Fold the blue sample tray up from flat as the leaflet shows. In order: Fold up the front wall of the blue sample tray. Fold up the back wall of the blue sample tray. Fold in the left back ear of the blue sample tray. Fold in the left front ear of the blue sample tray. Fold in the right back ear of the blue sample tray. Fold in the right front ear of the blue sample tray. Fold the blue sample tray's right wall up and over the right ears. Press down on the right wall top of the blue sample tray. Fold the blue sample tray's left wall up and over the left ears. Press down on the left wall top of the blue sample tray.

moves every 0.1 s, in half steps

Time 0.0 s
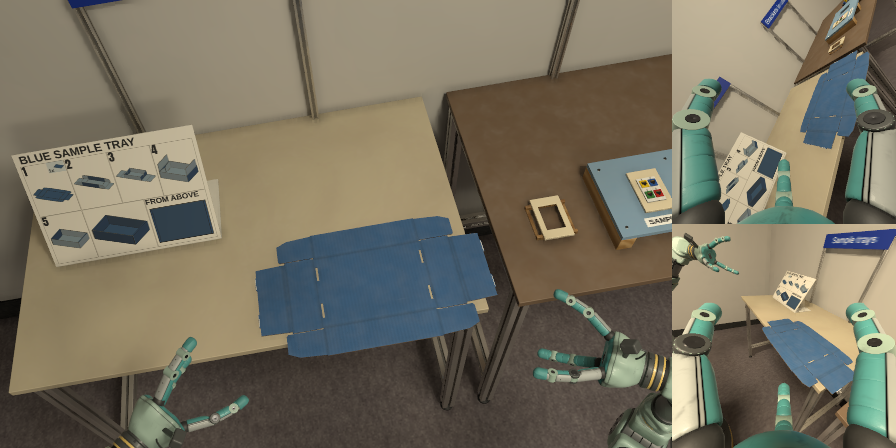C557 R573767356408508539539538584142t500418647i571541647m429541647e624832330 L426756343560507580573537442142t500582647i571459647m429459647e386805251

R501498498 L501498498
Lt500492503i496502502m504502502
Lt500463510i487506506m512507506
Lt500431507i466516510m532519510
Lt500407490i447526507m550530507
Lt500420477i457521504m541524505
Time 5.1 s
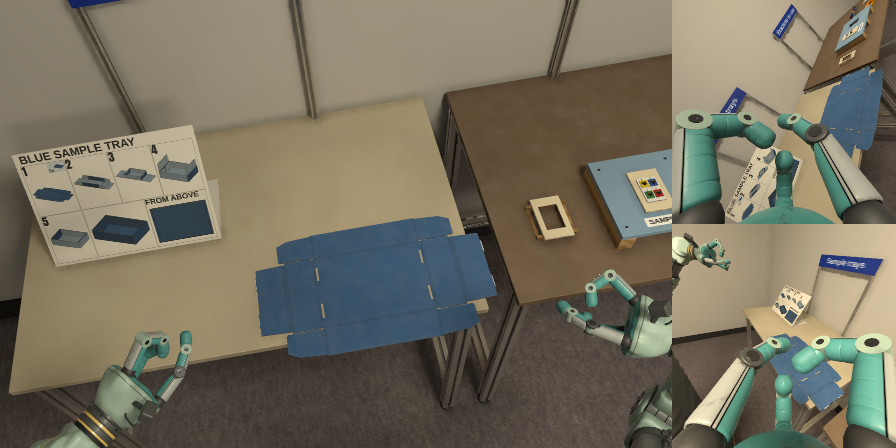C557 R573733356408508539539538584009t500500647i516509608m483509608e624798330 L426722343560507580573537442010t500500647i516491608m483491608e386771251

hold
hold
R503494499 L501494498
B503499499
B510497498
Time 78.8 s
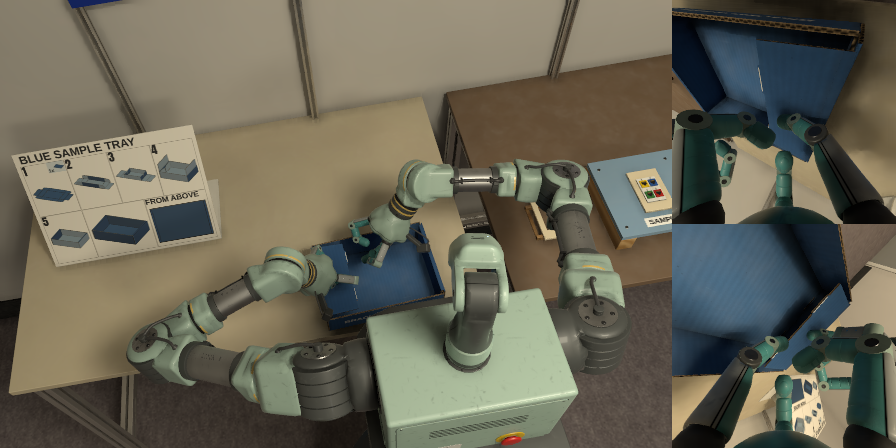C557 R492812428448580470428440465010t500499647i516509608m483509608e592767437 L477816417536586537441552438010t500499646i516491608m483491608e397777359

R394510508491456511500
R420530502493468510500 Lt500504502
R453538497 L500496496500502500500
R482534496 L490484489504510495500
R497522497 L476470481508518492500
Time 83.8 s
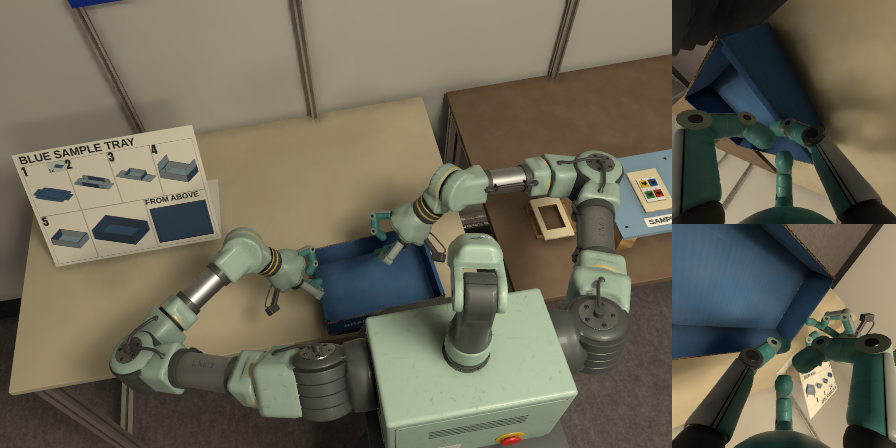C557 R503800424438577488424436485009t500500647i516509608m483509608e608760435 L465818415553584511417554484016t500490640i516491608m483491608e393771352

R520490500501500498500 Lt500511508
L503508497t500513509
Lt500514509
R503498499 Lt500516510
Lt500518510
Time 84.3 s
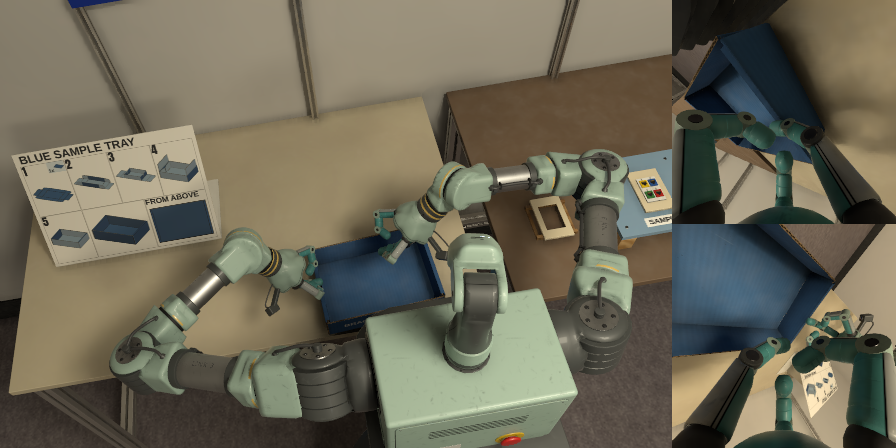C557 R504799424438578488424437485009t500500647i516509608m483509608e610759435 L465818415553584511417554484016t500490640i516491608m483491608e393771352

hold
Lt500520511
R504498500 Lt500520511
Lt500522512
Lt500523512
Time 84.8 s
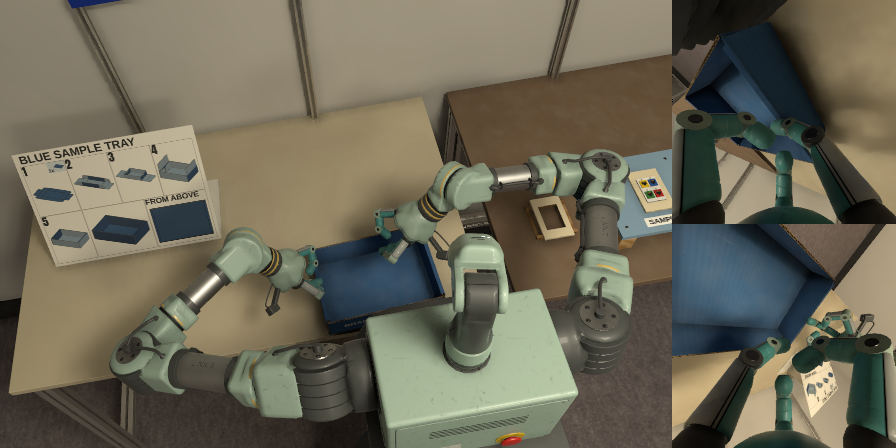C557 R505799424438578488424437485009t500500647i516509608m483509608e610759435 L466818415553584511417554484016t500491641i516491608m483491608e393770352

Lt500525513
Lt500527513
Lt500528513
L502514496t500530513
R513492501 L508504497t500531513
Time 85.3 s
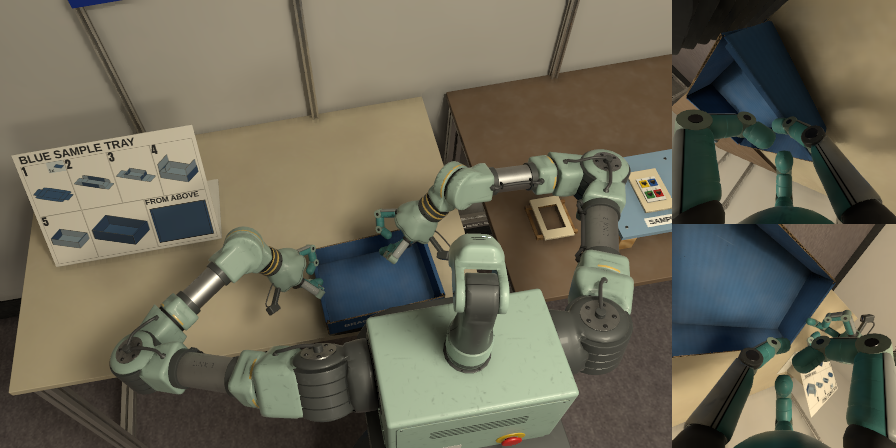C557 R505799424438578488424437485009t500500647i516509608m483509608e610759435 L466818415553584511417554484014t500493643i516491608m483491608e393770353

R541478505501500498500 L523476501t500532513
R571462507502500496500 L531444503t500533513
R594452510501500494500 L526412500500500500500t500533511
R604448511501500494500 L509390495501500498500t500526507
R607446510501500494500 L487376490502500495500t500505501
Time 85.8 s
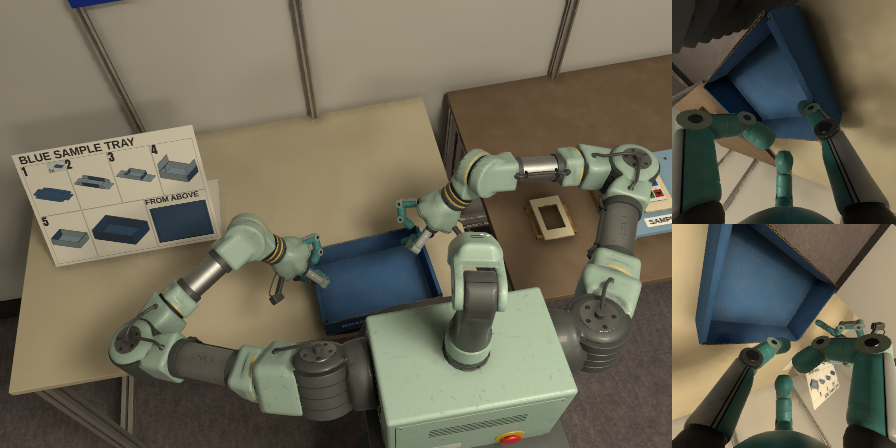C557 R519792426440579488422439485009t500500647i516509608m483509608e622753432 L469805416553584511417554484029t500529656i516491608m483491608e393767357

R606446507501500494500 L470372485501500494500t500483495
R606446507501498492500 L459374480501500494500t500477493
R595452507 L459388480501500494500t500480493
R567466506 L470422485t500486494
hold
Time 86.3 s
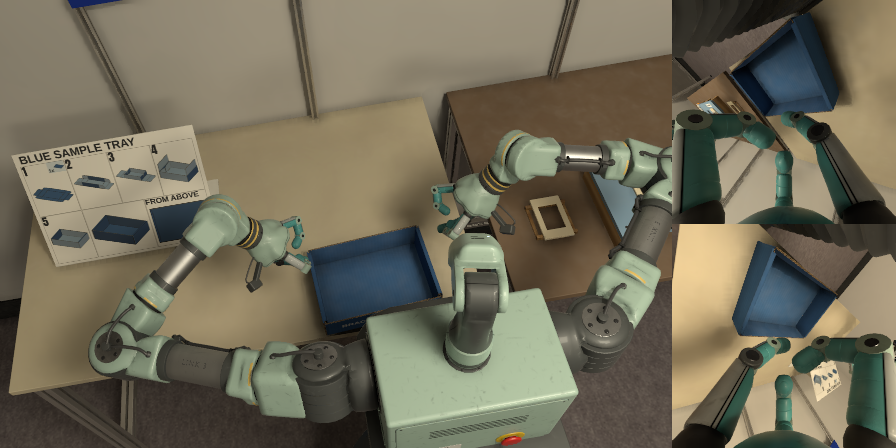C557 R536784427443582489420442484009t500500647i516509608m483509608e637745423 L462784413556582512420557484011t500503648i516491608m483491608e389755352

hold
hold
hold
hold
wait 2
L503498497
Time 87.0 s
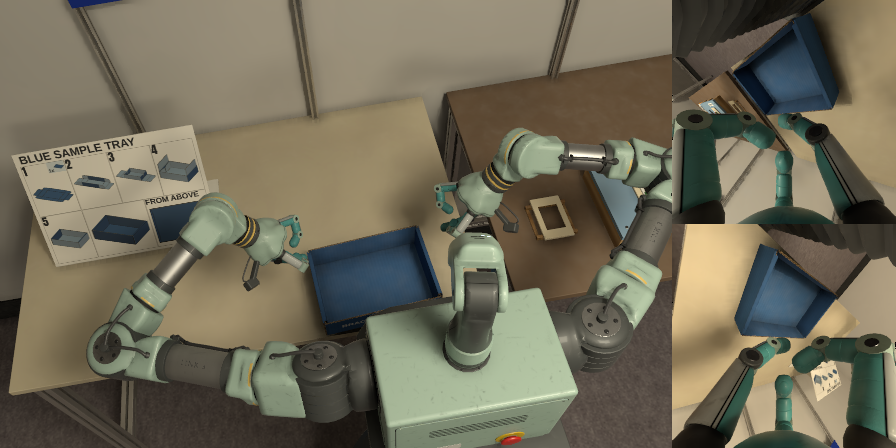C557 R537783428444582488420442484009t500500647i516509608m483509608e639744423 L462783413556582511420557484010t500500647i516491608m483491608e389754351

L502498496
hold
R500498496 L502498496
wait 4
Rt500491503i502501508m499501508
Rt500468508i514508527m487508527
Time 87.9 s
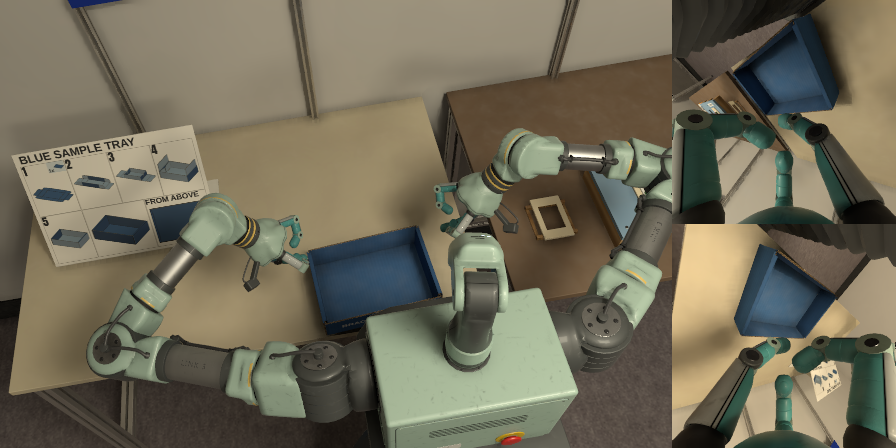C557 R537783427444582488420442484010t500499647i516509609m483510609e639744423 L462783412556582511420557484010t500500647i516491608m483491608e389754351

Rt500444507i536521539m464521538
Rt500430498i550529530m450529530
R503498499i540523514m460523514
Rt500469492
Ri510506498m491505498
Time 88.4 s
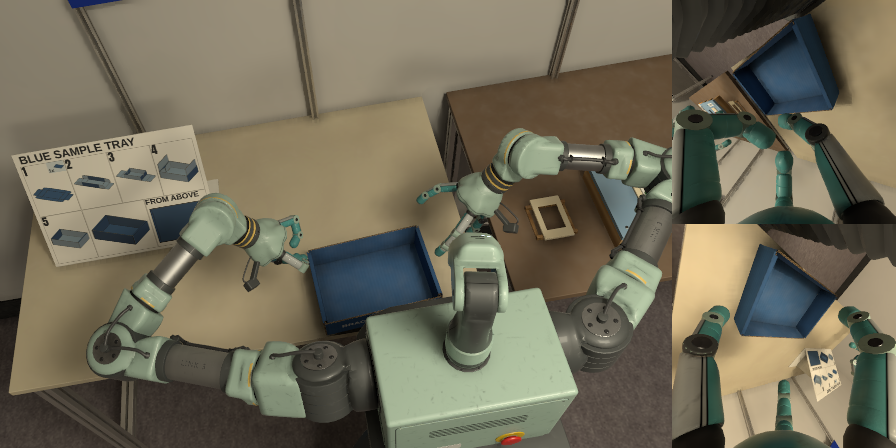C557 R537783427444582488420442484137t500423649i566538648m434538648e639744423 L462783412556582511420557484010t500500647i516491608m483491608e389754351

hold
hold
Lt500508503i502499508m498499508
Lt500530508i514492527m487492527
Lt500561506i536479538m464479538
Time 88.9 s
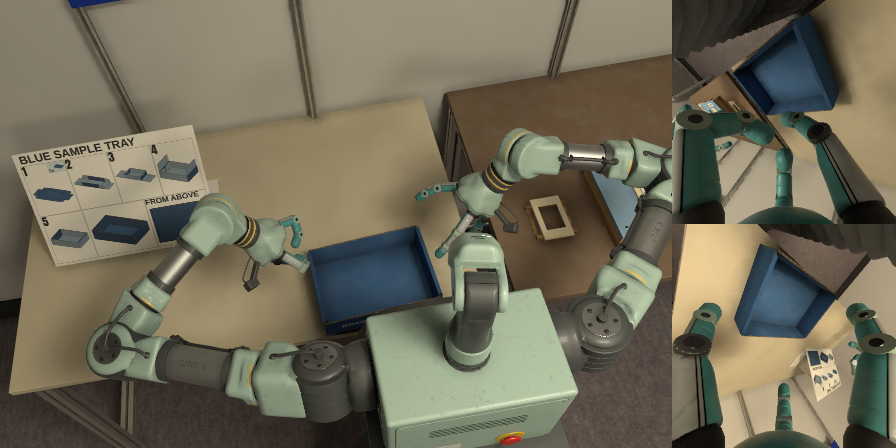C557 R537784428444582488420442484142t500418647i571541646m429541646e639744423 L462783412556582511420557484019t500509650i518489617m481489617e389754351

Lt500568498i550471530m450471530
Lt500550494i540477514m461477514
Lt500529492
Li510495498m491494498
Li505497499
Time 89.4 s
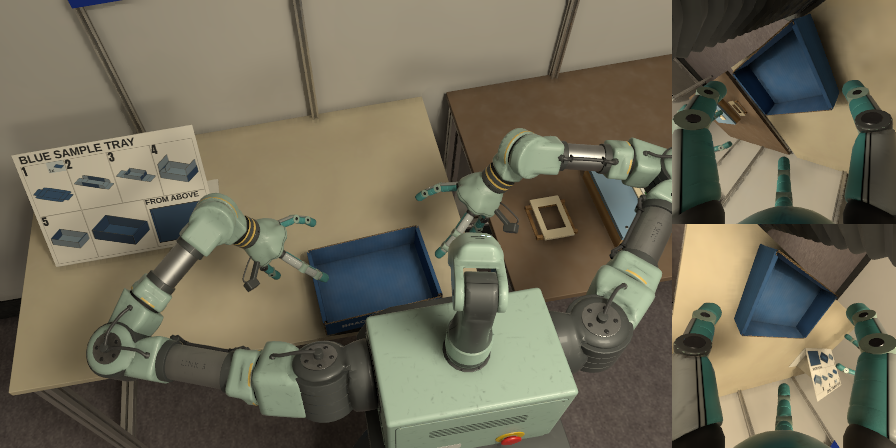C557 R537784428444582488420442484142t500418647i571541646m429541646e639744423 L462783412556582511420557484142t500580647i568461647m433461647e389754351

hold
hold
Lm499500500
hold
hold
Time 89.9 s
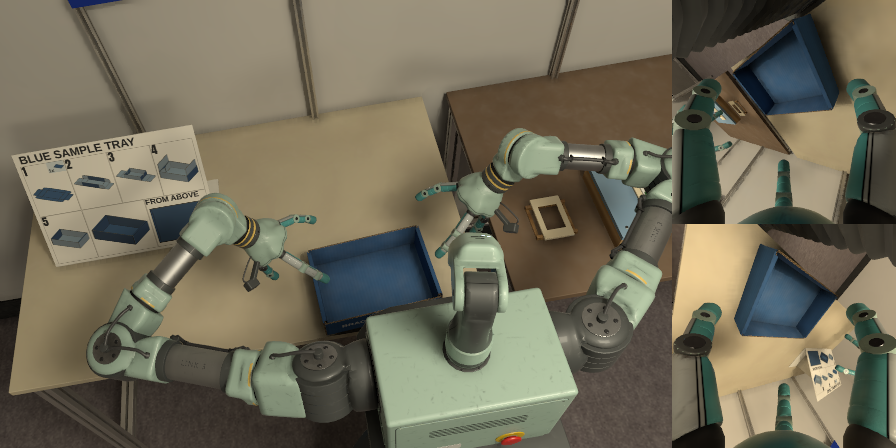C557 R537784428444582488420442484142t500418647i571541646m429541646e639744423 L462783412556582511420557484142t500582647i571459647m429459646e389754351

hold
hold
hold
hold
hold
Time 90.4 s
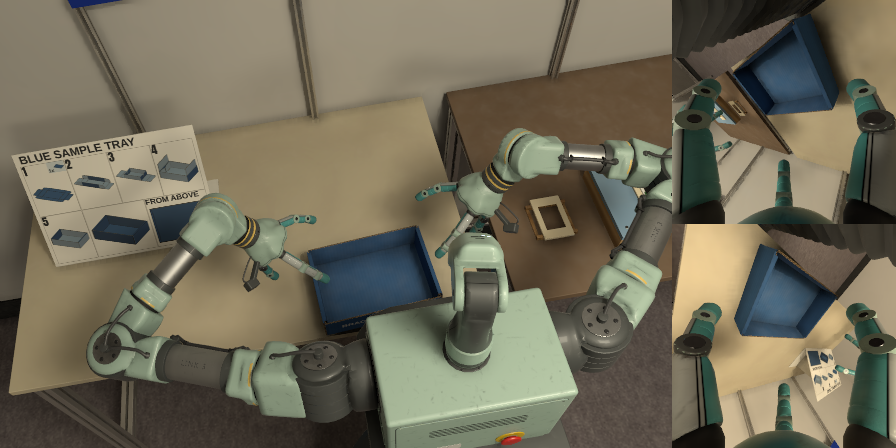C557 R537784428444582488420442484142t500418647i571541646m429541646e639744423 L462783412556582511420557484142t500582647i571459647m429459646e389754351

done
